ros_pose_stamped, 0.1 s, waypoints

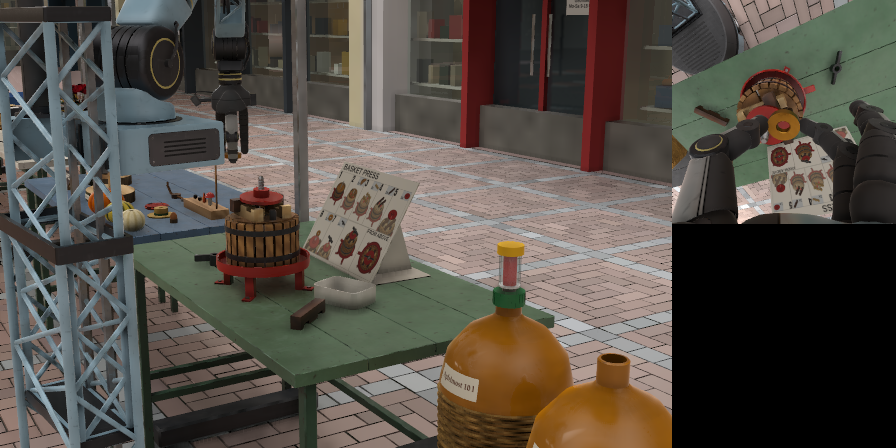R 521 473 356, 0 0 -100, 50 87 0, 38, tips 0 -32 175, 30 94 176, 0 29 177, -30 95 177. Camera -624 -1579 707, 57 79 -23, 81 -58 -1
pose: {position: {x: 0.5207, y: 0.4732, z: 0.3561}, orientation: {x: 0.259, y: 0.966, z: -0.002, w: 0.001}}
gripper: {position: 0.0379}
thumb: {thumb_x: 0.0000, thumb_y: -0.0320, thumb_z: 0.1754}
index: {index_x: 0.0303, index_y: 0.0942, index_z: 0.1763}
middle: {middle_x: 0.0000, middle_y: 0.0292, middle_z: 0.1775}
ring: {ring_x: -0.0303, ring_y: 0.0946, ring_z: 0.1766}

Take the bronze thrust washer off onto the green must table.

pose: {position: {x: 0.4889, y: 0.5275, z: 0.3338}, orientation: {x: 0.260, y: 0.966, z: -0.004, w: 0.001}}
gripper: {position: 0.0243}
thumb: {thumb_x: 0.0000, thumb_y: -0.0194, thumb_z: 0.1718}
middle: {middle_x: 0.0000, middle_y: 0.0088, middle_z: 0.1708}
ring: {ring_x: -0.0303, ring_y: 0.0945, ring_z: 0.1767}
